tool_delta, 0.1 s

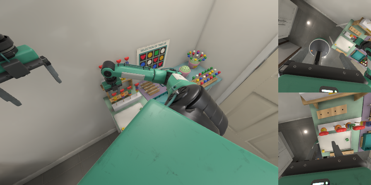R -167 555 470, -1 100 0, 84 1 54, 49. L -322 248 229, 0 100 0, 59 0 80, 110. Camera 775, 0 75 66, 100 0 0

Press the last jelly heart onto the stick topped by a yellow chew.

R460500484500500500500 L500500500500500500500
